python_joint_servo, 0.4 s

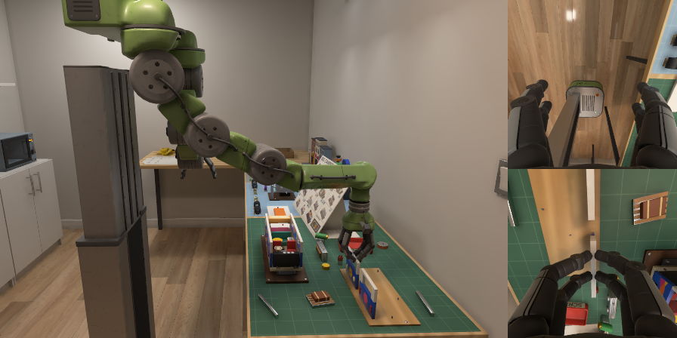R joints -16 39 10 37 147 103 -16, 617 -41 901, 0 0 -100, -100 0 0, 1, tips 18 -7 145, 18 11 145, -18 10 145, -18 -7 145. L joints 92 -22 57 81 70 -159 158, 68 549 1005, 0 -1 -100, 100 1 0, 126, tips 18 74 147, 18 -74 147, -18 -74 147, -18 74 147. Torso joints 841. Base. Camera 273 -978 1407, 3 97 -24, 100 -3 0
right.servo_j([-0.284, 0.682, 0.168, 0.645, 2.574, 1.803, -0.280])
right.gripper.move(0.001)
right.move_thumb(0.018, -0.007, 0.145)
right.move_index(0.018, 0.011, 0.145)
right.move_middle(-0.018, 0.010, 0.145)
right.move_ring(-0.018, -0.007, 0.145)
left.servo_j([1.611, -0.387, 0.997, 1.421, 1.214, -2.769, 2.756])
left.gripper.move(0.126)
left.move_thumb(0.018, 0.074, 0.147)
left.move_index(0.018, -0.074, 0.147)
left.move_middle(-0.018, -0.074, 0.147)
left.move_ring(-0.018, 0.074, 0.147)
torso.move(0.841)
base.move(0.000, 0.000, 0.000)

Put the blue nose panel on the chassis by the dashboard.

right.servo_j([-0.283, 0.650, 0.213, 0.674, 2.545, 1.862, -0.318])
right.gripper.move(0.000)
right.move_thumb(0.018, 0.025, 0.121)
right.move_index(0.018, -0.034, 0.109)
right.move_middle(-0.018, -0.036, 0.108)
right.move_ring(-0.018, 0.037, 0.108)
